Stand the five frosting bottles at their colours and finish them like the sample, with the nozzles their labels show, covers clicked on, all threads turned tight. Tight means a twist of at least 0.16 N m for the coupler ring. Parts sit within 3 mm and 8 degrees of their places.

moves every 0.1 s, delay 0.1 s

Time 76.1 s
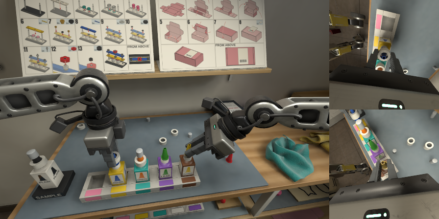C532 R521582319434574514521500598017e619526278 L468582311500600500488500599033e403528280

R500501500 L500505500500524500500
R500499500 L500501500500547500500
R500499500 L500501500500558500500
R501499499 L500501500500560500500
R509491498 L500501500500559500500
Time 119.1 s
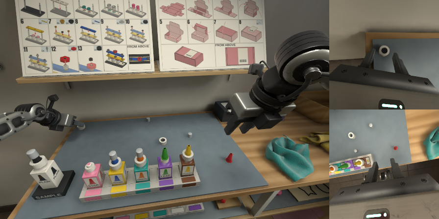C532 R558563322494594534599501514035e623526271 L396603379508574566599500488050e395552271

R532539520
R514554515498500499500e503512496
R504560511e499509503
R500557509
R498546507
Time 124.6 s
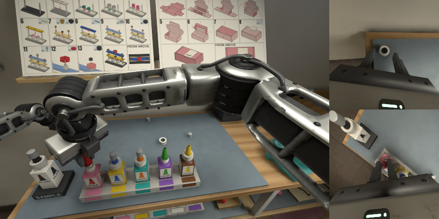C532 R449580309474595516553500585017e536523305 L397603379508574566599500488050e395552271

R501508501 L501508506
R500507501 L503515511
R500505500 L503514510
R500503500500500500515 L501509506
L500504503
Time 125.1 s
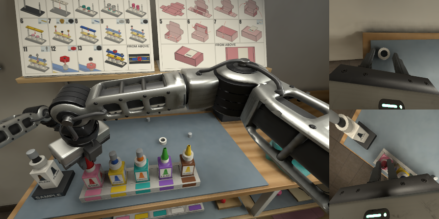C532 R450583309474595516553500585017e536525306 L397608383508574566599500488050e400554275

R500501500 L500502502500500500478
hold
R500498500 L501500500
R500486500 L500500500
R502472501501499500500
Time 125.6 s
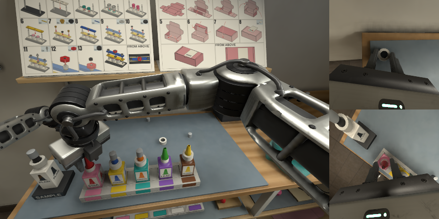C532 R450581309474595516553500585032e536524306 L397609383508574566599500488033e402555276

R510461509503493496500 L499499500500500500493
R520460519505485492505 L500497498500500500504
R533480530507477487500 L499492487
R542505538508470484504 L500489475500499500500
R543518538507468482500 L508486467500497499500
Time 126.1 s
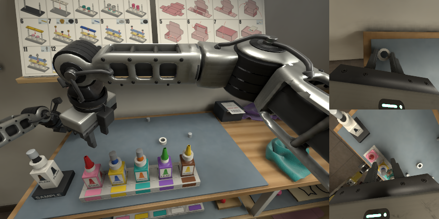C532 R461568319483597519528486595041e541516305 L397607380507574566599501488033e398554274

R540521536506468482500 L519484464500495499500e471483469
R540522536505466481503 L530482465500493500500
R543523539503463479500 L542483468500491500500
R545526540502462478504 L550483472499489500500
R545529540500464478500 L552483474499487500500
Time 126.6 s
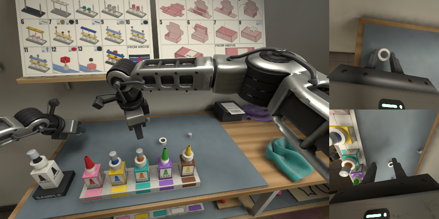C532 R486582342507597524452482586048e551522308 L415597360498574567600500503033e385547259

R540533536499468481500 L552483474500486500500
R532539530498475484500 L552482474500486499500
R521539521499483489500 L549479471500485499500e516495524
R509533511 L544474466500485500500
R503521504500498499503 L535469461500485501500
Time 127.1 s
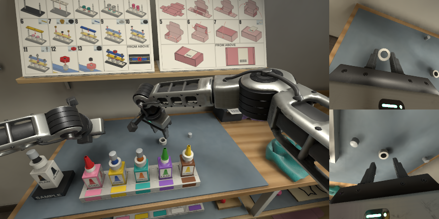C532 R501599355521594527420500561048e553529309 L439588346483574565596499527033e389546266

R501509501 L526464458499485500500
R500502500 L518461455499486500500e514476517
Re499500500 L513459453499487500500e513458514
L511459452499487501500e513445510
L511460452499488501500e516438505
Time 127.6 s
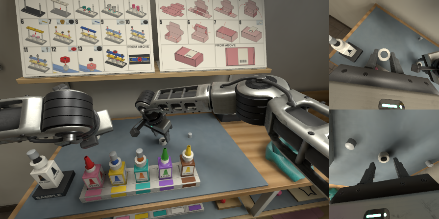C532 R501603356521594527420500560051e552533310 L451566319466574558585499552033e399529276

L506478460499490501500e515450500
L498509476499493500500e507473497
L493530491499496500500e501491498
L493531502499498500500e500497499
L496520505e500500500
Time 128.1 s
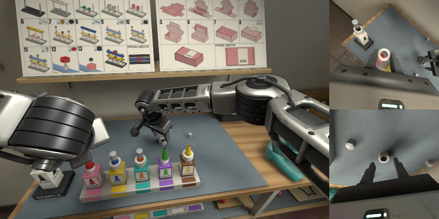C532 R501603356521594527420500560051e552533310 L450569308459574553579500561033e402515276

L498508503e499498499
Le499498499
L500500500
hold
R500505501 L501505500
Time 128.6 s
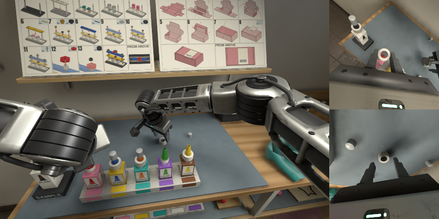C532 R501603356521594527420500560051e552533310 L450572309459574553579500561033e402515276

R502514502 L501515501e505499504
R503518503 L500522501e505497504
R502514503 L500522500
R501508502 L500518499
R501503501 L500512500
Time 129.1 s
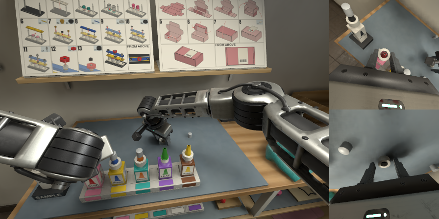C532 R502610357521594527420500560051e552537310 L450581309459574553579500561033e404516278

R501501501500500500477 L500507500
hold
R499500500 L500501500500500500517
hold
R500500500 L500501500496494496500
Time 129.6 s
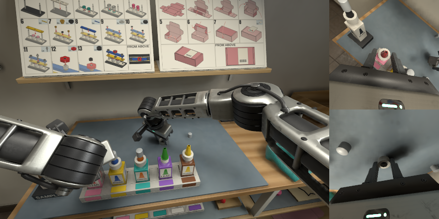C532 R502610357521594527420500560033e551537310 L450583309459574553579500561050e405517279

R500498500500500500492 L499500500491483491500
R499490497500498500500 L499500499488475487500
R496478493499495500500 L499501499488472485500
R496467484496484501500 L500501499490472484500
R498459473492468501500e529470498 L500502499491473483500e489506493
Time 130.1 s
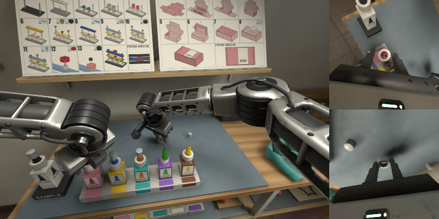C532 R501601354517595527414501551033e555531310 L449583309463591519546500589050e402521277

R500457466491456501500 L501502498493473482500
R501459465492451502500 L502501498496473481500
R501463466495450503500 L502501499498473481500
R501464467497449503500 L502502500499473481500
R501464466500449504500 L501502500500479485500
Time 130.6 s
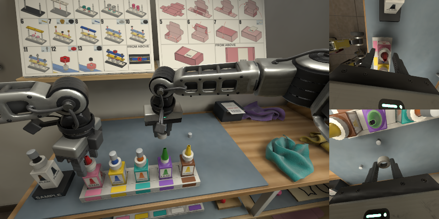C532 R501582338494598521403500474033e572521307 L450584308490599501501499600050e395525272

R502462465503449505500 L500501500500490492500
R503469463505453505500 L501500500500498498478
R504481461506459505500 L501500501
R503499469505470504500e522504491 L500501501500513501500
R501516485502486502500e511508497 L499501500500535500500
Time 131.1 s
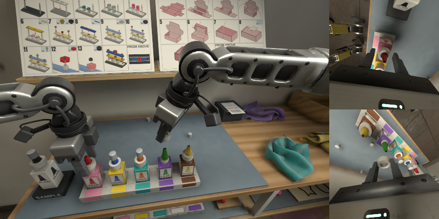C532 R503567318470594514456499410033e589519301 L450585309500600500489500599050e391527268

R500519496 L500500500500538500500
R499510500 L500500500501521500500
R500502500
hold
L500500501500500500492
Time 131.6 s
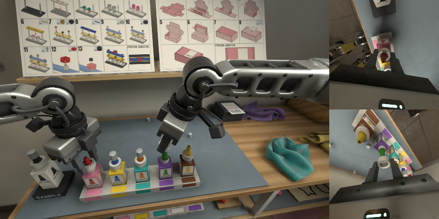C532 R503572316469594512462500407033e592522301 L450585308500600500529500596034e391528268

hold
hold
L500500500
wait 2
R500511501501500501500
R500521502
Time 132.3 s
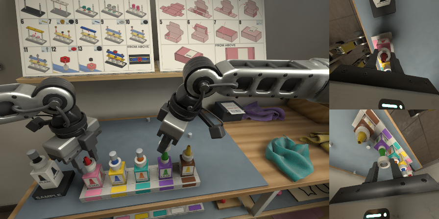C532 R503573316469594513462500408033e592523301 L450585308500600500529500596033e391528268

R500524502
R500520501
R500515500
R500510499
R500505500
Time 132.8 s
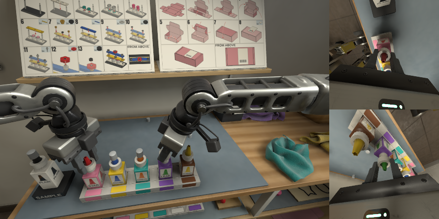C532 R503583316468594513462500408033e592528302 L450585308500600500529500596033e391528268

R500502500500499500517
hold
R500502500500500500500
hold
R500500500500500498500
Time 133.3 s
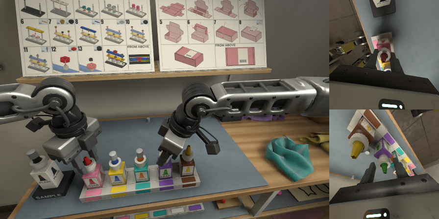C532 R503584316468594513462500407050e592528302 L450585308500600500529500596033e391528268

R501500500496500491500
R502500500493500483500 L500500500500504500500
R502500499492500479500 L500500500500523500500
R502501498492500480500 L500500500500545500500e500500500
R501501499495500488500 L500500500500555500500
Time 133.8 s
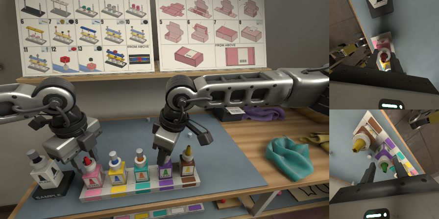C532 R503585316489599505462500407050e581525306 L450585308500600500542500591033e391528268

R500501500498500496478 L500500500500557500500
L501500500500557499500
R500501500500504500500 L501500500500557499500e499501499
R500501500500524500500e499495499 L501500500500557499500
R501500500500546500500 L501500500500557499500
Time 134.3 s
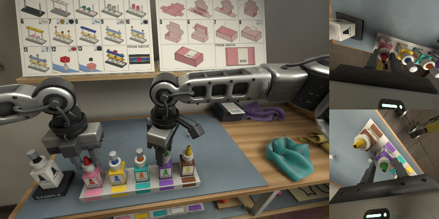C532 R504585316500600500456500410050e575522307 L450585308499600500600501498033e391529268

R500499500500557500500 L501500500500557499500
R500500500500559500500 L501500500500557499500
R500500500500559500500e498492499 L501500500500557499500e499500499
R500500500500558500493 L500500500500557499500
R500500500500558500500 L500500500500557499500
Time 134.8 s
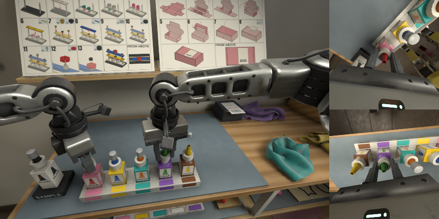C532 R504585316500600500401500483033e575520306 L450585308500600500556500417033e391530268

R500500500500559500500e498492498 L500500500500557500500
R500500500500559500500 L500500500500557500500
R500500500500559500500 L501500500499557500500e501499501
R500500500500559500500 L500500500499557500500
R500500500500559500500e498491498 L500500500500557500500
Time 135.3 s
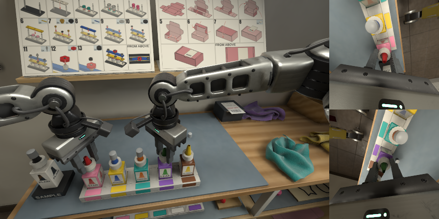C532 R504585316501600500440500580033e573516306 L450585308500600500454500411033e391531268

R500500500500559500500 L500500500500557500500
R500500500500558500500 L500500500500557500500
R500500500500558500500e497490497 L500500500500557500500
R500500500500559500500 L500500500500557500500
R500500500500559500500 L500500500500557500500
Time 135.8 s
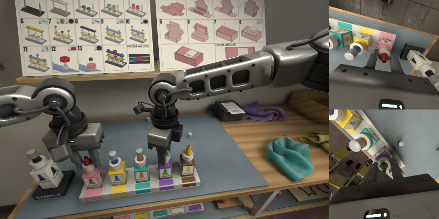C532 R504585316500600499553501585033e572510304 L450585308500600500400500508033e390532268

R500500500500559500500 L500500500500553500500e500499500
R500500500500559500500 L500500500500533500500
R500500500501558500500e494486495 L500500500500508500513
R500500500500558500500 L501500500500478500500
R500500501500559500500 L500500500501454500500
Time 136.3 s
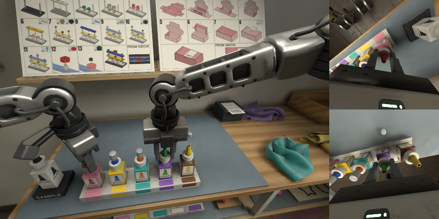C532 R504585316500600499600500502033e570506302 L450585308500600500422500562045e390532268

R500500501500559500500 L500500500500443500500
R500500501500559500500e491485493 L500500500500441500500
R500500501500559499500 L500501500500441500500e499496499
R500500501500555499500 L500500500500441500500
R500500500501534500500 L500500500500440500500
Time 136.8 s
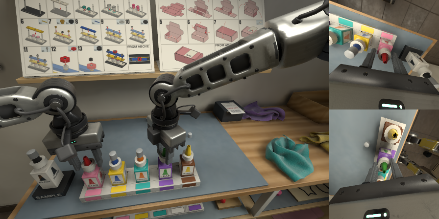C532 R504586316500600499538500407033e565497299 L450586308500600500409500458046e391532268

R500500500501508500513 L500500500500441500500
R500500500501477500500 L500500500500441500500
R500500500500453500500 L500500500500441500500e501496500
R501500500500443500500 L500500501500441500500
R501500500500441500500 L500499501501441500500
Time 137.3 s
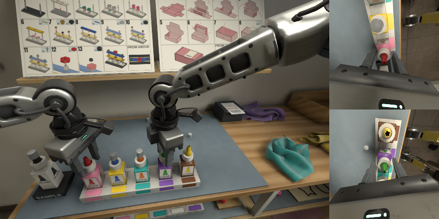C532 R504585316499600500552500414046e567498299 L450585308500600499486499401046e391531268

R500500500500441500500 L500499500500441500500
R500500500500441500500e504511506 L500500500500441500500
R500500500500441500500 L500501500500441500500
R500500500500441500500 L500500500500441500500
R500501500500441500500 L500500500500441500500e501495500
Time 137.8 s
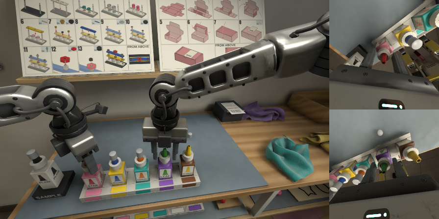C532 R504585316500600499600500508046e570506303 L450585308500600500582500443046e391530268

R500500500500441500500 L500500500500441500500
R500500500500441500500 L500500500500441500500
R500500500500441500500e502506502 L500500500500440500500
R500500500500441500500 L500500500500440500500
R500500500500441500500 L500500499500441500500
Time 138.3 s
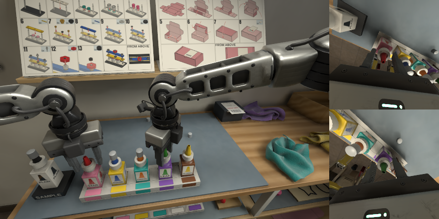C532 R504585316500600499538500593046e572512305 L450585309500600500587500548046e391529268

R500500500500441500500 L500500500500441500500
R500500500500441500500 L500500500500441500500e502495501
R500500500500441500500 L500500500499441500500
R500501500500441500500e502505501 L500500500500445500482
R500500500500441500500 L500500500500465500500
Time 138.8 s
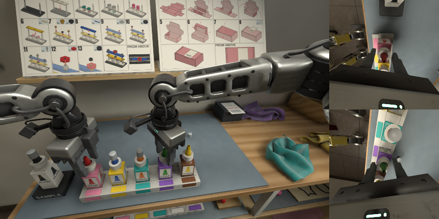C532 R504585316501600500434500575046e574517306 L450585308500600500496500600046e391528268

R500500500500445500500
R500500500500465500500
hold
L500500500500500500493
hold
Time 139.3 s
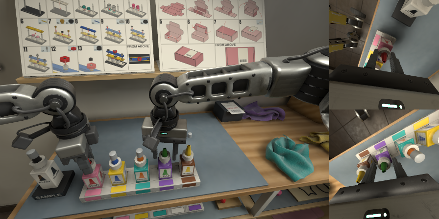C532 R504585316500600501400500510046e574519306 L450585308500600500466500594033e391527268

hold
hold
R500500500500475500500
R500500500500450500500
R500500500500442500500e500505501
R500500500500441500500
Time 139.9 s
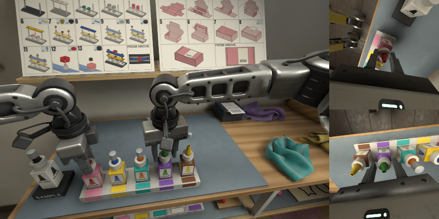C532 R504585316500600501411500454046e575521307 L450585308500600500466500594033e391527268

R500500500500441500500
R500500500500445500482
R500500500500466500500
R500500500500488500500
hold
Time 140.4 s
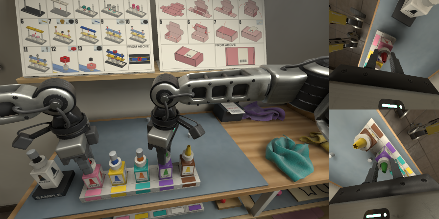C532 R504585316499600500466500406033e575524307 L450585308500600500466500594033e391527268

R500500500500504500500 L500500500500504500500
R500500500500524500492e498493499 L500500500500525500500
R500501500500547500500 L500500500500547500500
R500501500500557499500 L500500500500557500500
R500501500500559500500 L500500500500558500500e500500500
